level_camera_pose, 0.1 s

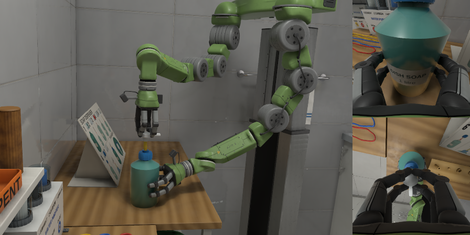R -90 276 1071, 0 100 -1, -37 1 93, 0, tips 21 -5 142, 18 9 142, -18 9 143, -18 -12 144. L -85 459 1073, -86 21 -47, -48 0 88, 92, tips 18 54 147, 18 -54 147, -18 -53 147, -18 54 147. Base. Camera 1308, 1 20 98, 100 -5 0
R478569518500600499463501593000t500500500i500500500m500500500r500500500 L479615518414521453452500588092t500500500i500500500m500500500r500500500 B500500500

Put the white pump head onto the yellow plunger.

R478574518500600500463500593000t497514491i500473484m500471482r500532482 L478615518414521453452500588077t500474499i500542494m500541494r500456494
